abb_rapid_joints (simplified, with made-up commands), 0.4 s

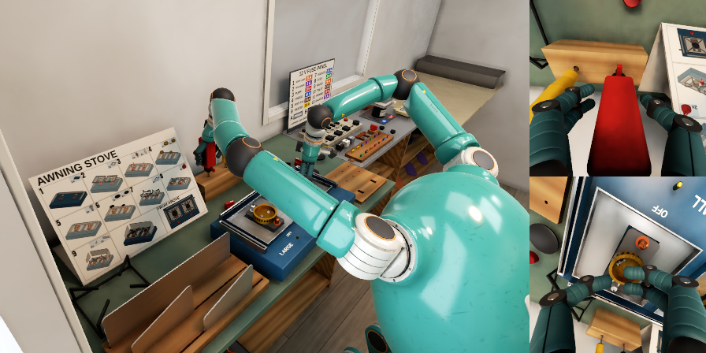R joints 145 48 -101 103 -74 73 128, 501 -24 117, 15 -2 -99, -66 74 -12, 13, tips 0 -16 130, 12 15 130, -12 14 131. L joints 130 46 -90 49 -85 79 132, 745 195 152, 31 6 -95, -20 98 0, 64, tips 0 41 146, 12 -40 147, -12 -40 147. Torso joints 346. Base. Camera -137 725 752, 62 -56 -55, -64 -76 5
T_ROB_R: MoveAbsJ [144.6,47.9,-100.6,102.6,-73.7,73.0,127.8], v10, fine, tool0;
T_ROB_R: g_MoveTo 13.2;
T_ROB_R: Set_thumb [0.0,-15.8,129.9];
T_ROB_R: Set_index [11.5,14.7,130.3];
T_ROB_R: Set_middle [-11.5,14.2,130.6];
T_ROB_L: MoveAbsJ [130.0,46.5,-90.4,48.8,-84.9,79.4,132.2], v10, fine, tool0;
T_ROB_L: g_MoveTo 63.9;
T_ROB_L: Set_thumb [0.0,40.7,145.7];
T_ROB_L: Set_index [11.5,-40.1,146.5];
T_ROB_L: Set_middle [-11.5,-40.3,146.5];
Set_torso [346.1];
Set_base [0.0,0.0,0.0];

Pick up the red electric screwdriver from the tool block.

T_ROB_R: Set_thumb [0.0,-14.9,129.9];
T_ROB_R: Set_index [11.5,14.8,130.3];
T_ROB_R: Set_middle [-11.5,14.5,130.8];
T_ROB_L: MoveAbsJ [130.0,46.5,-90.5,48.9,-84.9,79.4,132.3], v10, fine, tool0;
T_ROB_L: g_MoveTo 48.1;
T_ROB_L: Set_thumb [0.0,32.2,145.7];
T_ROB_L: Set_index [11.5,-31.7,146.5];
T_ROB_L: Set_middle [-11.5,-31.9,146.6];
